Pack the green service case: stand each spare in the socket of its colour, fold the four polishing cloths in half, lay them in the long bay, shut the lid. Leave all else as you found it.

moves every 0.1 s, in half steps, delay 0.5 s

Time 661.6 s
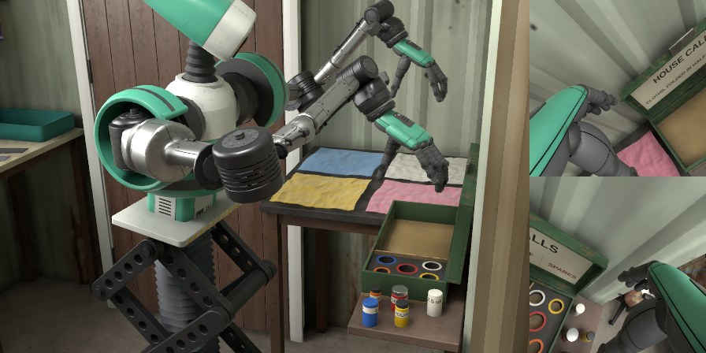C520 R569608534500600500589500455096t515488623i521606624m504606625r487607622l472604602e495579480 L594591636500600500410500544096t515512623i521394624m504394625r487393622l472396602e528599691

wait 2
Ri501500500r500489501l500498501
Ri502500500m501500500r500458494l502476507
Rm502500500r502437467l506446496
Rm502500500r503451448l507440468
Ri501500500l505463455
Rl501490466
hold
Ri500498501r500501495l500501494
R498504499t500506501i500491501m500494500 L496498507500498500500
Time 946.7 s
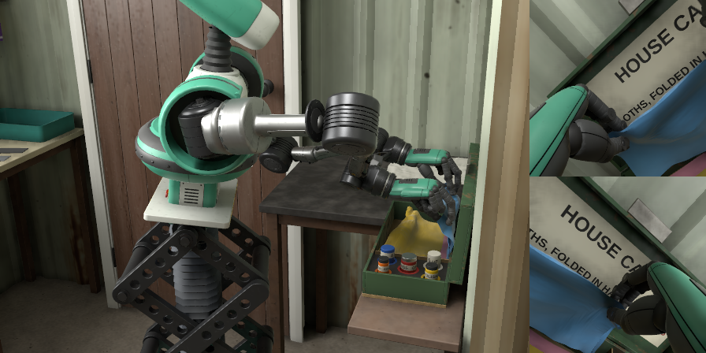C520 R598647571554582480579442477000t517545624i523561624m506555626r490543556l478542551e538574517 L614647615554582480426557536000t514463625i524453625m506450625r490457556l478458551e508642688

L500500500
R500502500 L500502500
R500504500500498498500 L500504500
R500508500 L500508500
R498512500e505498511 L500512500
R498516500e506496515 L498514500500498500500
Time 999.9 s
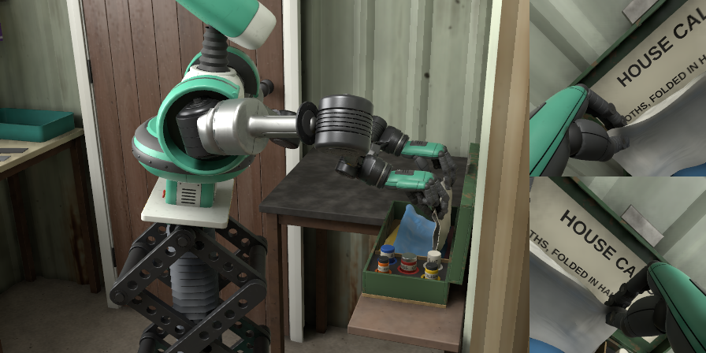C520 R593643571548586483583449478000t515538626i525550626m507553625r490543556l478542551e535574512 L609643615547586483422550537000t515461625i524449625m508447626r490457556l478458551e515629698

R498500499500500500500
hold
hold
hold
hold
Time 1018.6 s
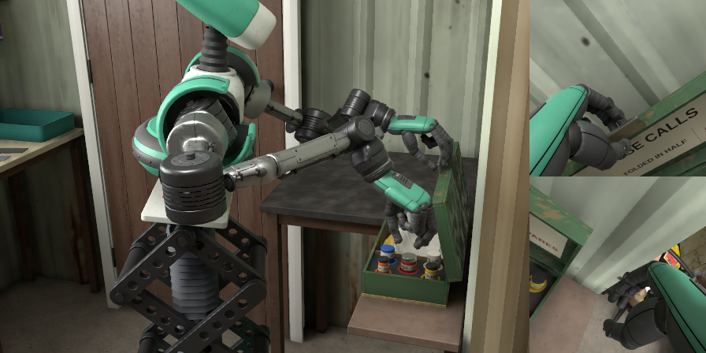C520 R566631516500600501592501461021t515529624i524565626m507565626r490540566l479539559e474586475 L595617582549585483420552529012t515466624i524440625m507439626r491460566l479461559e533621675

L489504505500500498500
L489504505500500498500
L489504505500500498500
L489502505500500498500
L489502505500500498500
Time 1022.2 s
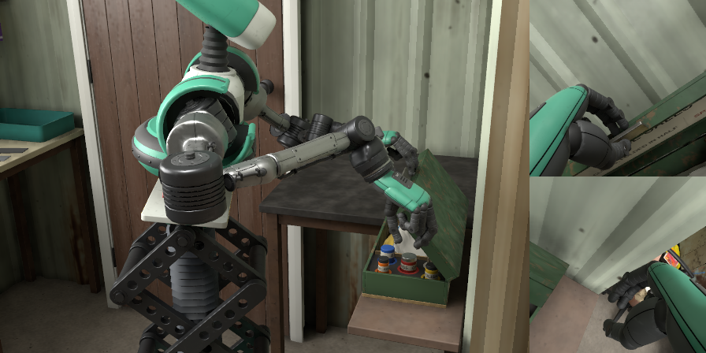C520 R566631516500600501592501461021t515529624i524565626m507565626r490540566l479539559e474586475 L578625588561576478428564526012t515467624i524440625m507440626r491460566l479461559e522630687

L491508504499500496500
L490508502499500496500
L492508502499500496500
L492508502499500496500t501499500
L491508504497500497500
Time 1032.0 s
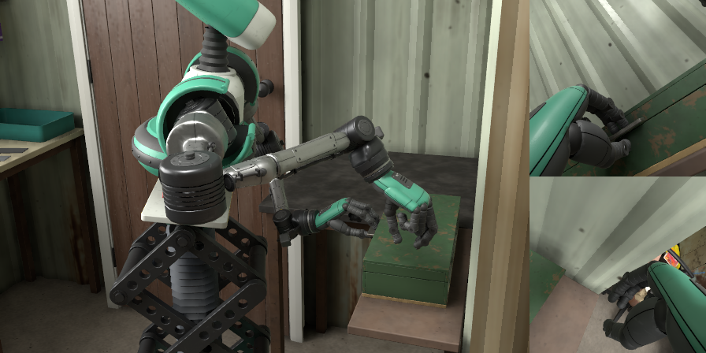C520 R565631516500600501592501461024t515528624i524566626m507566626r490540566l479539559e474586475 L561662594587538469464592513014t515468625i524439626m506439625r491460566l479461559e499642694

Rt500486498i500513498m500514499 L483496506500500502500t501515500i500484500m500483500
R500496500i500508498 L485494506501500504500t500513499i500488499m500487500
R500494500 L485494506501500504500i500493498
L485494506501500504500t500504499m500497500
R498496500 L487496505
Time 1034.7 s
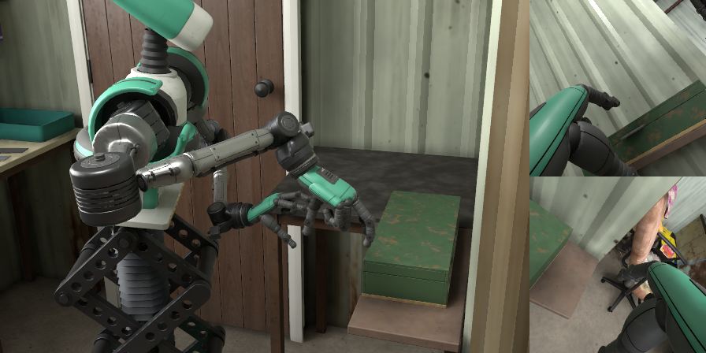C520 R533628516500600501592500461096t515488623i524606624m507606625r490540566l479539559e442586475 L519660598585542469460591514096t515512623i524399626m507394626r491460566l479461559e463641699

hold
hold
hold
hold
hold
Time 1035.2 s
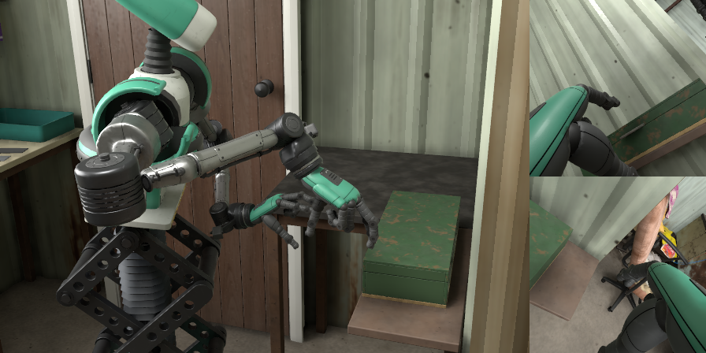C520 R534628516500600501592501461096t515488623i524606624m507606625r490540566l479539559e442586475 L521660598585543469460590514096t515512623i524399626m507394626r491460566l479461559e464641699

hold
hold
hold
hold
hold
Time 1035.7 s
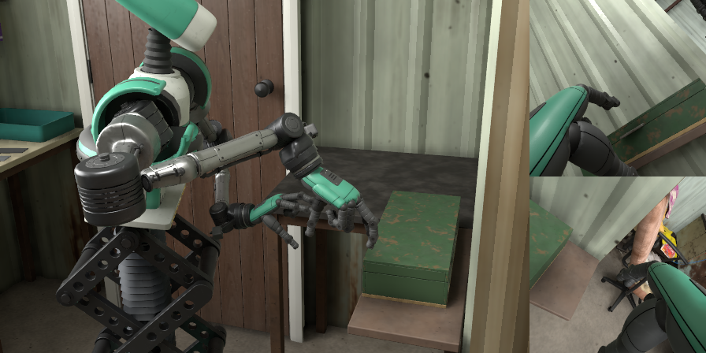C520 R534628516500600501592501461096t515488623i524606624m507606625r490540566l479539559e442586475 L521660598585543469460590514096t515512623i524399626m507394626r491460566l479461559e464641699

hold
hold
hold
hold
hold
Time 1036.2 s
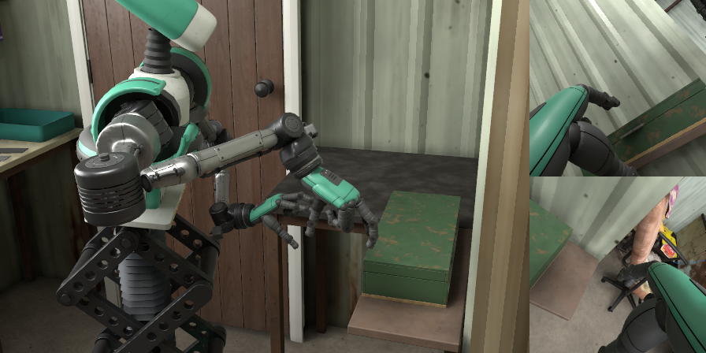C520 R534628516500600501592501461096t515488623i524606624m507606625r490540566l479539559e442586475 L521660598585543469460590514096t515512623i524399626m507394626r491460566l479461559e464641699

hold
hold
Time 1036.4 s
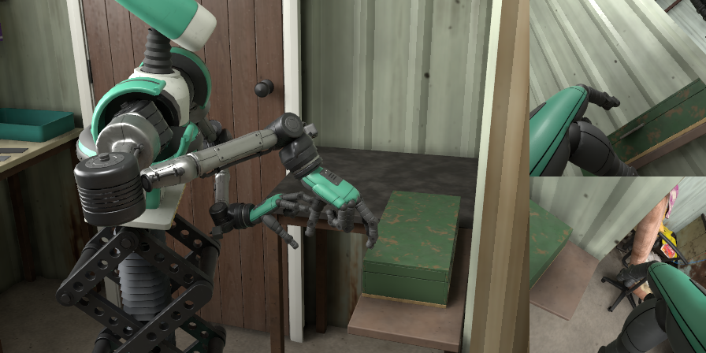C520 R534628516500600501592501461096t515488623i524606624m507606625r490540566l479539559e442586475 L521660598585543469460590514096t515512623i524399626m507394626r491460566l479461559e464641699

hold
hold
hold
hold
hold
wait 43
done
